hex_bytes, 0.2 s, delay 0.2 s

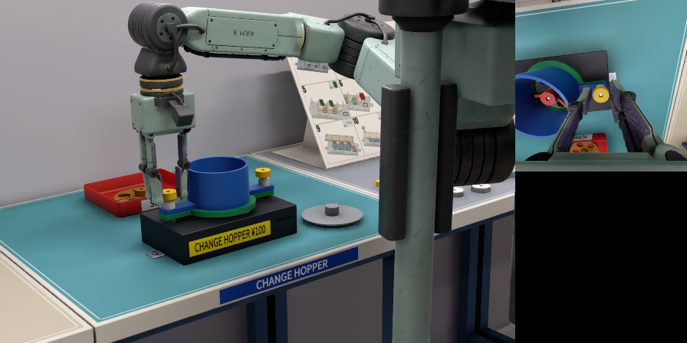R -150 375 1228, 0 100 0, -87 0 -49, 32. Base. Camera 479, -1 28 96, 100 3 0

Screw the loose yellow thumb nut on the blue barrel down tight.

8008008008057FA293BC2800800800
